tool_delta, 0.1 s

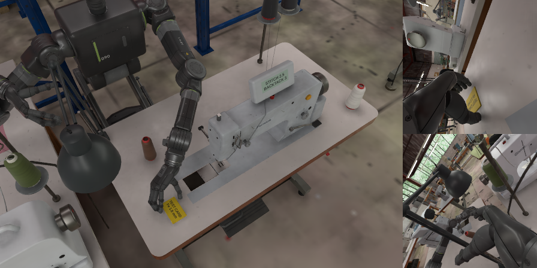R -468 728 670, 94 22 28, 20 31 -93, 96, tips 15 -12 123, 21 106 124, 4 106 125, -13 107 122, -28 104 102. L -144 1034 478, 25 82 -52, 84 8 54, 69, tips 14 -4 125, 21 -89 126, 4 -89 125, -12 -90 122, -27 -91 108. Camera 1051, -2 80 59, 100 3 0

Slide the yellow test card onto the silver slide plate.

R500500500 L501501502500500500499t503500499i500499500m500499500r500501500l500500499
